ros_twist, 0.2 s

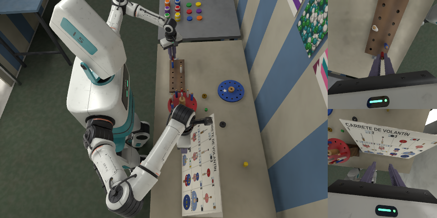R 379 -249 315, 0 0 -100, -8 -100 0, 48. L 358 453 68, 0 0 -100, -91 -42 0, 13. Base. Camera 358 -588 1226, -5 49 -87, 100 -4 -8

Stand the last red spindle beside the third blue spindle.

right_twist: {linear: {x: 0.000, y: 0.000, z: 0.000}, angular: {x: 0.00, y: 0.00, z: 0.00}}
right_gripper: {position: 0.048}
left_twist: {linear: {x: 0.001, y: -0.006, z: 0.074}, angular: {x: 0.00, y: 0.00, z: 0.00}}
left_gripper: {position: 0.008}
cmd_vel: {linear: {x: 0.000, y: 0.000}, angular: {z: 0.00}}
